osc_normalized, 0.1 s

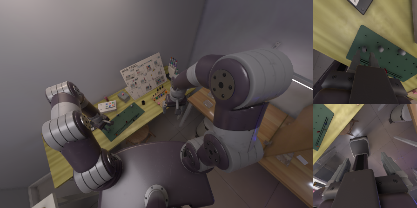R 316 -149 1115, 0 0 -100, 0 -100 0, 94. L 379 322 849, 0 0 -100, 84 -54 0, 28. Base. Camera 11 -9 1676, 54 -8 -84, -14 -99 0

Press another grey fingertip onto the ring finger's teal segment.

[0.000, 0.000, 0.000, 0.000, 0.000, 0.000, -1.00, 0.000, 0.000, 0.000, 0.000, 0.000, 0.000, 0.40, 0.000, 0.000, 0.000]
